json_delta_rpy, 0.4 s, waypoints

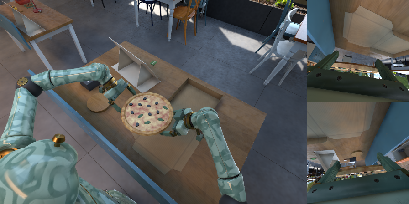R 523 -108 277, -2 70 -71, -100 -2 1, 110. L 522 109 281, 1 -70 -72, 100 0 1, 110. Base. Camera 175 -224 924, 52 29 -80, 49 -87 0

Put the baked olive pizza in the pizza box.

{"right": {"position": {"x": -0.4, "y": 1.5, "z": 0.1}}, "left": {"position": {"x": -0.4, "y": -0.7, "z": 0.4}, "rotation": {"roll": 0.0, "pitch": 0.1, "yaw": 0.0}}, "base": {"forward": -3.3, "left": -11.7, "turn_left": 0.3}}
